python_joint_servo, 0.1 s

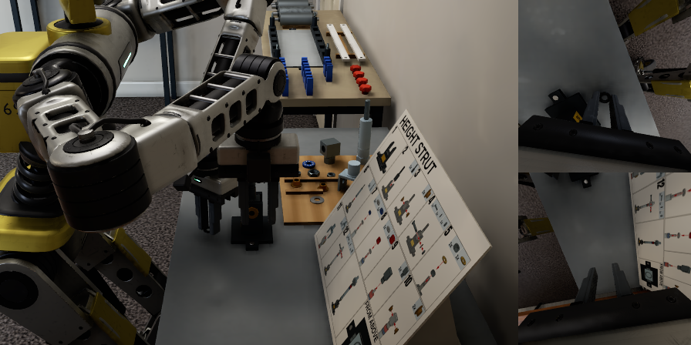R joints 106 70 -96 130 -80 93 -29, 329 -255 191, 0 0 -100, 100 -1 0, 28. L joints 111 -9 -128 119 -89 44 -11, 241 -24 29, -1 0 -100, -76 65 0, 19. Torso joints 335. Base. Camera 308 -1038 669, 3 89 -46, 100 -3 0
right.servo_j([1.849, 1.214, -1.681, 2.264, -1.400, 1.624, -0.515])
right.gripper.move(0.028)
left.servo_j([1.939, -0.152, -2.232, 2.079, -1.546, 0.774, -0.189])
left.gripper.move(0.019)
torso.move(0.335)
base.move(0.000, 0.000, 0.000)

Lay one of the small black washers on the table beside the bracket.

left.servo_j([1.864, -0.140, -2.243, 2.059, -1.624, 0.807, -0.162])
left.gripper.move(0.000)
